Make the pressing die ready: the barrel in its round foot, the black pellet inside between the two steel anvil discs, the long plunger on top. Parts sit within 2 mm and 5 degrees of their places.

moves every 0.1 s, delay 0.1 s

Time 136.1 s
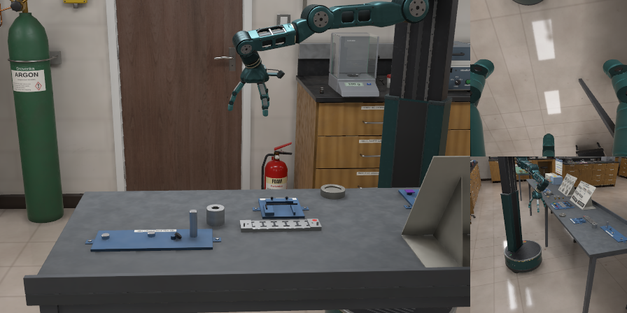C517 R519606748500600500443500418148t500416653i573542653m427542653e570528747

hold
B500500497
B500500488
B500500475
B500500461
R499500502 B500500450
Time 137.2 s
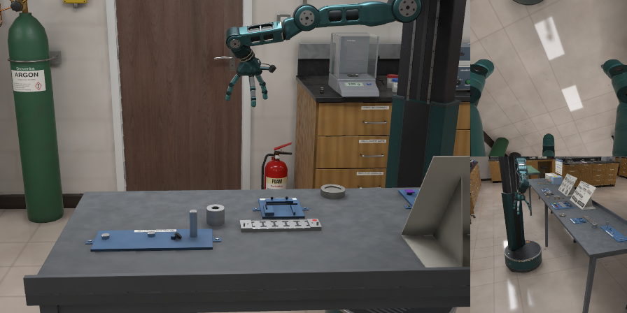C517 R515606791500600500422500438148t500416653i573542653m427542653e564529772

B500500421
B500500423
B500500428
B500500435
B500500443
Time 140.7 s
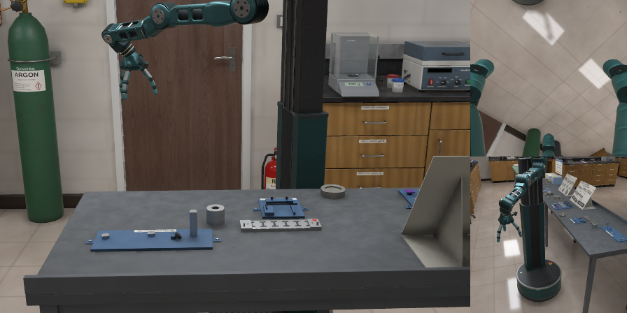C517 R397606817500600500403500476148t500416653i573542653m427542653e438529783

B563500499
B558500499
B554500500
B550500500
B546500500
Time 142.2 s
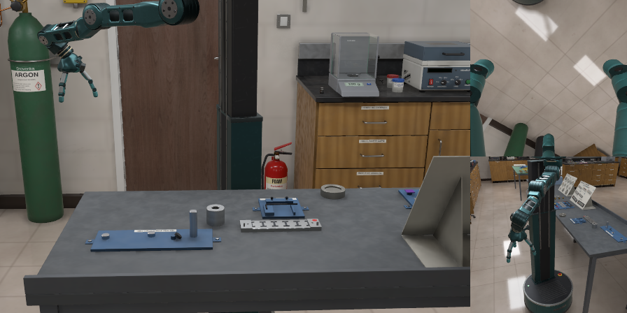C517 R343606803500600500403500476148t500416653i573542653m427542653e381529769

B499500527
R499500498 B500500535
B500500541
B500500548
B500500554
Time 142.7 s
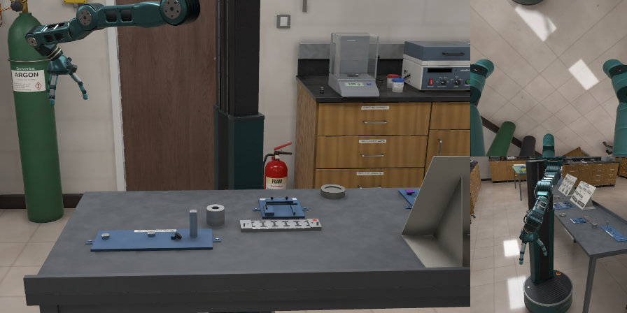C517 R335606784500600500407500462148t500416653i573542653m427542653e377529755

B500500560
B500500566
R500500499 B500500571
B500500575
B500500578
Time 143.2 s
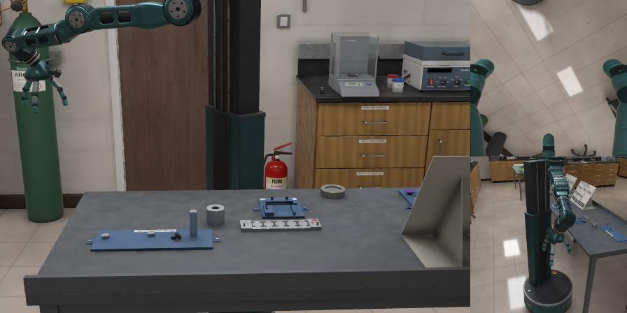C517 R326606748500600500419500441148t500416653i573542653m427542653e375529730

B500500581
B500500583
B500500585
B500500586
R501500499 B500500586
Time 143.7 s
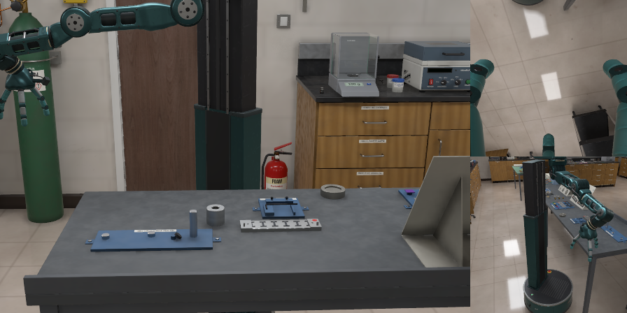C517 R329606702500600500441500419148t500416653i573542653m427542653e380529700

B500500584
R500499500 B500500583
B500500580
B500500576
B500500573
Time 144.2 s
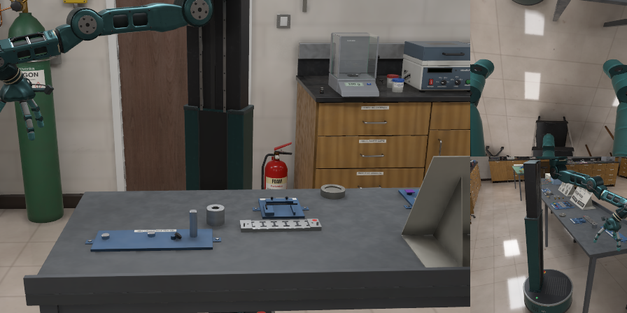C517 R345606659500600500468500405148t500416653i573542653m427542653e395528673

B500500568
B500500563
B500500557
B500500551
R499500501 B500500543
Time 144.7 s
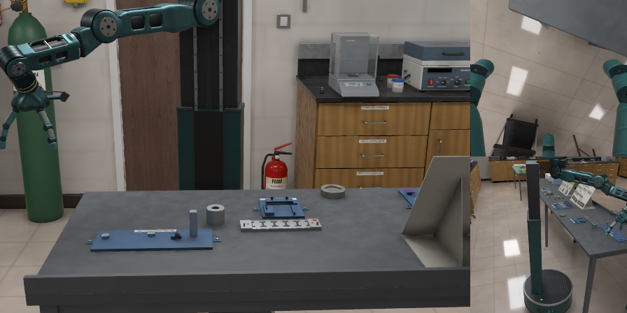C517 R365606632500600500490500400148t500416653i573542653m427542653e410528656

B500500537
B500500529
B500500521
B500500513
R499500501
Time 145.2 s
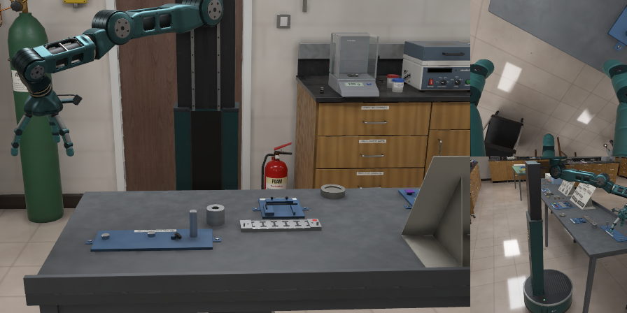C517 R375606622500600500500500400148t500416653i573542653m427542653e417529651

hold
hold
hold
hold
hold
hold
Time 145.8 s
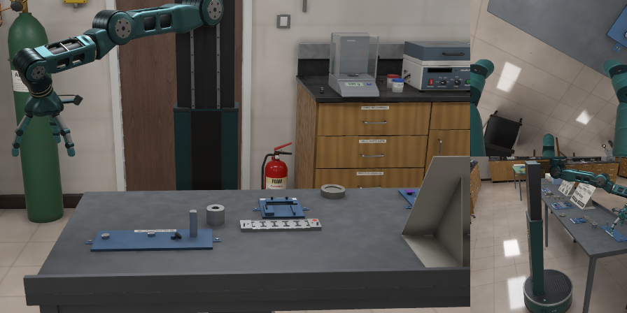C517 R375606622500600500500500400148t500416653i573542653m427542653e418529650

hold
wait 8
R500502498500498500500
R501504494499495500500
R503507490499492500500
R503509487498489501500e508523497
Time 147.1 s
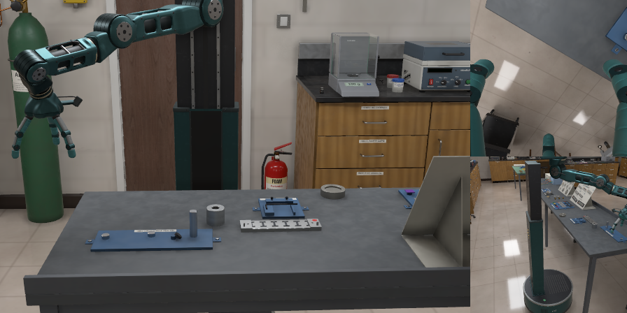C517 R375607619500600499507499400148t500416653i573542653m427542653e419533650

R506512487499487500500e512529500
R508511487499485501500e513533498
R510511489499485501500
R511510491499485501500
R512510494500486501500
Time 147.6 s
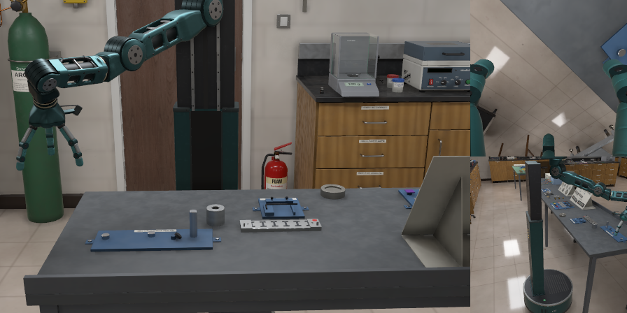C517 R380613613500600497533498406148t500416653i573542653m427542653e426550650

R512508496500487501500
R511506498500489501500
R508505500500492501500
R506503500500495500500
hold
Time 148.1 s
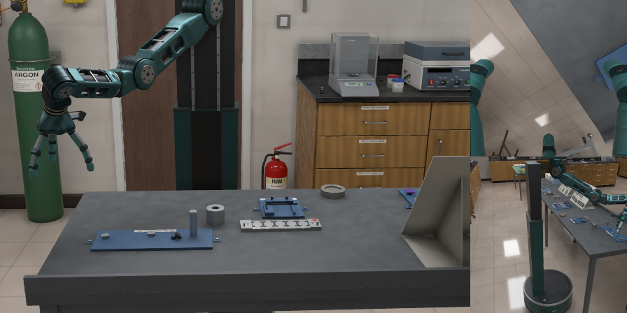C517 R385616612499600497549498413148t500416653i573542653m427542653e432561652

hold
hold
R505499500500496500500t500504500i497498500m503498500
R512499501500491500500t500509500i492495500m508495500
R521500501501486500500t500512500i490494500m510494500
R527500500501483500500t500510500i491495500m509495500
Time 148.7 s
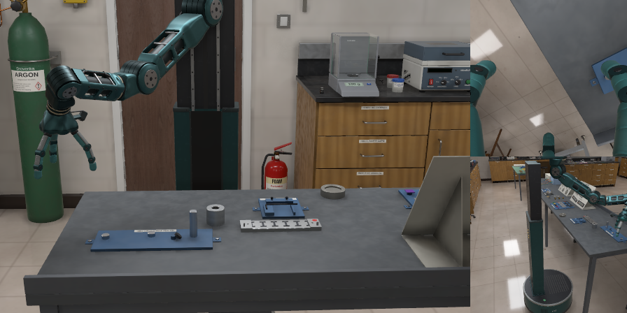C517 R387616612499600497555498416143t500420653i569540653m431540653e435565653

R531501501501482500500t500507500i491495500m509495500
R533502501501482499500t500505500i491495500m509495500
R535503501501482499500t500505500i491495500m509495500
R537503500501482500500t500506500i491495500m509495500
R538504500502482500500t500507500i490495500m510494500
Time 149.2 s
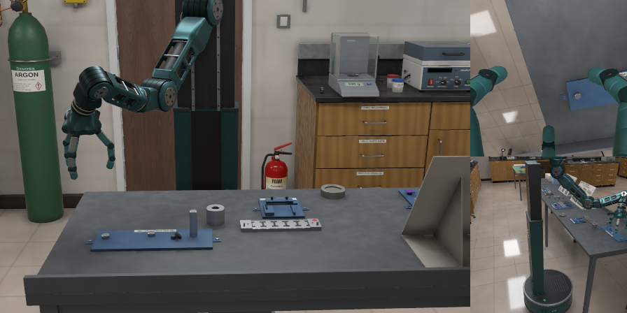C517 R403616612500600499579499438112t500433653i554531653m446531653e447578658

R539504500502482500500t500508500i490494500m510494500
R539505500501482500500t500508500i490494500m510494500
R540506500501482500500t500508499i491495497m509495497
R540506500501481500500t500508500i496497500m504497500
R541506500501481500500t500508500i497498498m503498498
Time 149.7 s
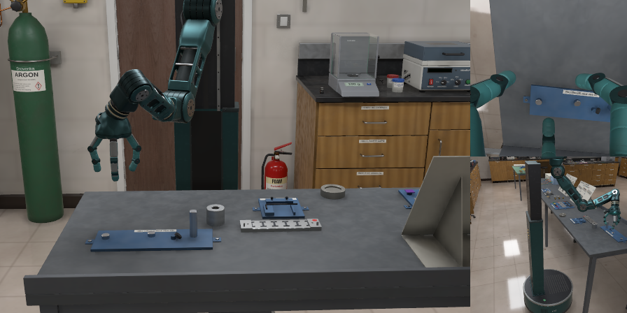C517 R426619612499600501596501471078t500446652i539522651m462522651e462589665

R541507500500482500500t500507499i499499500m501499500
R542508500500482500500t500506499i490494496m510494496
R542508501500482500500t500502500i500500499m500500499
R543508501500482500500t500505500i499499500m501499500
R543509502500482499500t500502498i504502501m496503501
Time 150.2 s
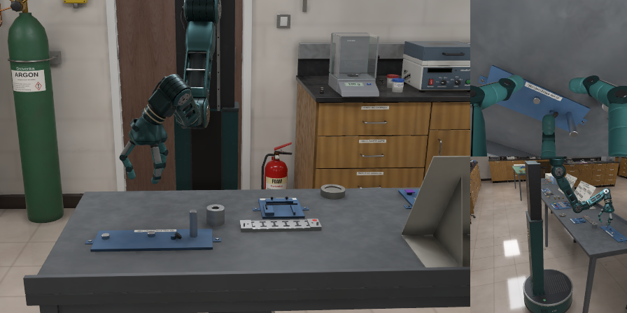C517 R446623612498600501600502502063t500455652i533519649m468519649e471594671

R543509502500482499500t500502498
R544509504500482499500i502501500
R545510505500482499500
R546511506500482499500
R545511507499483499500
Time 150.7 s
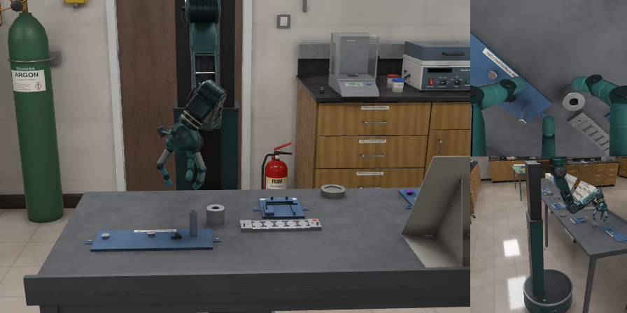C517 R472628614498600501593502538068t500458650i536521650m464521650e482598680

R537509507499486498500
R526507506500490498500
R514504503500494499500
R506501501
R501500500
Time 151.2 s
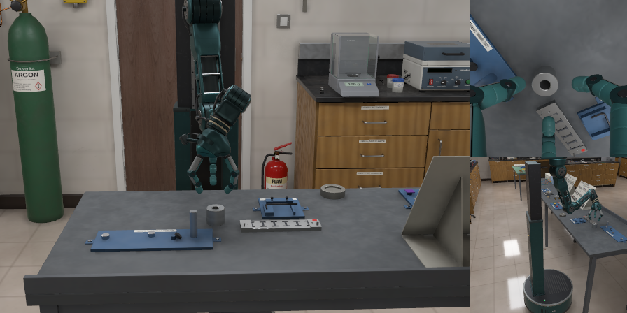C517 R487632616499600500583501555068t500458650i537521650m464521650e485600684

hold
hold
R501507496
R501516492
R501526493
R501532496
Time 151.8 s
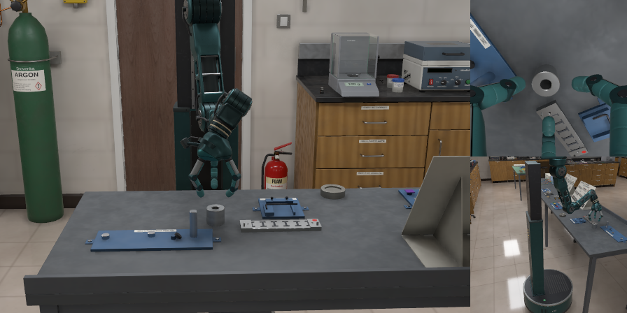C517 R488635615500600500583500555068t500458650i537521650m464521650e485599684

R500532499
R500526500
R500518501
R500511500
hold
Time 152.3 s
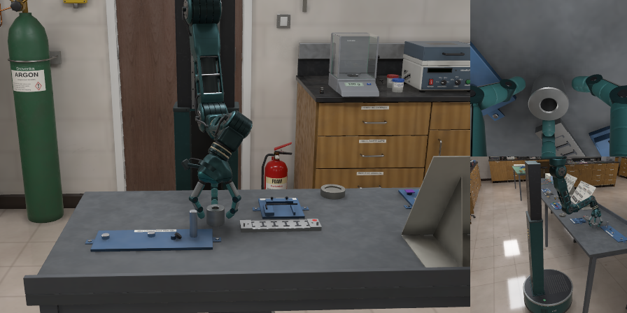C517 R488649614500600500583500555068t500458650i537521650m464521650e484600686

R500501500
hold
hold
Rt500502496i498499496m502499496
Rt500505493i496498493m504498493
Ri496498493
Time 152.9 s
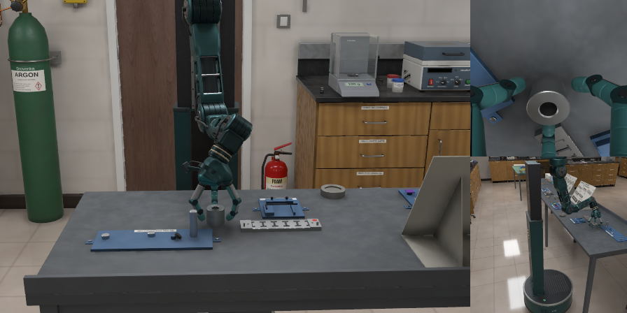C517 R488651614500600500583501555065t500459648i535520648m465520648e484600686

Rt500505493i496498493m504498493
Ri496498493m504498493
Ri496498494m504498494
Rt500501498i496498496m504498496
Rt500502498i496498499m504498499
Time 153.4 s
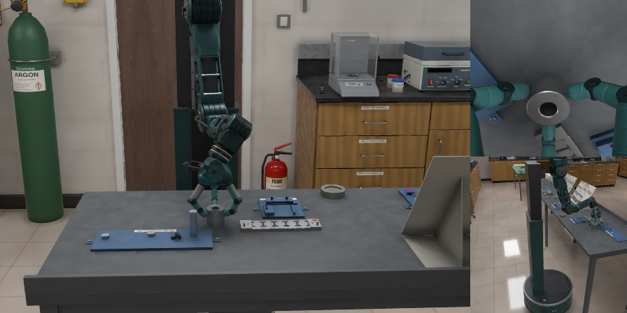C517 R488651614500600500583501555050t500465639i528516637m471517638e484600686

Rt500503497i496498500m499500500
Rt500504498i499500500m499500500
Rt500504499
Rt500499501i499499499m501500500
Rt500504499i490494495m510494496
Rt500511495i482490489m518490490
Rt500516492i478487485m522487486
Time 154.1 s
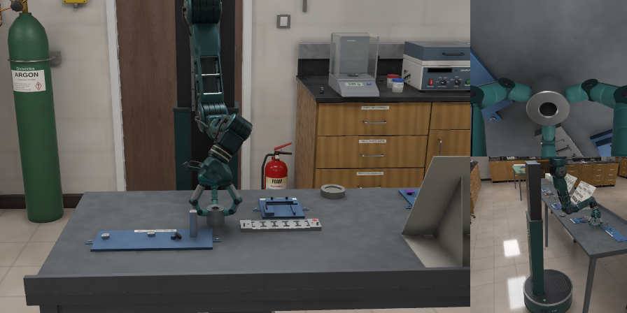C517 R488651614500600500583501555043t500470637i525514636m473515637e484600686

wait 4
R500499499
hold
hold
hold
R500489500500499500500
R501480501500498500500
R507472504500493500500
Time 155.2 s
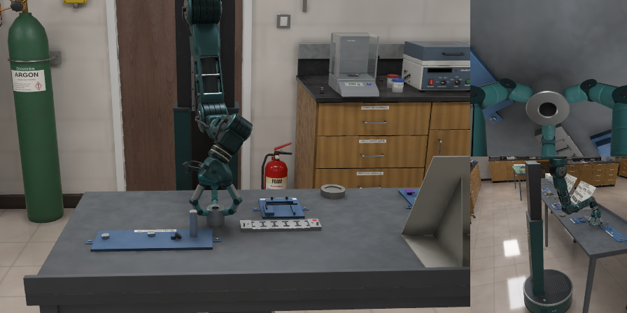C517 R488650614499600500583501556043t500470637i525514636m473515637e484600686

R516469510500487500500
R528474518500484500500
R539483525500484500500
R544490528501483500500
R545494528501483499500
